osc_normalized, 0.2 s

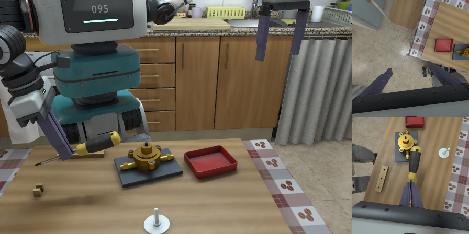R 407 -187 118, 5 27 -96, 95 -32 -4, 5. L 451 410 283, 0 0 -100, 0 -100 0, 128. Base. Camera 1007 -244 484, -77 45 -45, 50 87 0

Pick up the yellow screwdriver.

[0.057, 0.252, 0.103, 0.294, -0.066, 0.148, 1.00, 0.000, 0.000, 0.000, 0.000, 0.000, 0.000, -1.00, 0.000, 0.000, 0.000]
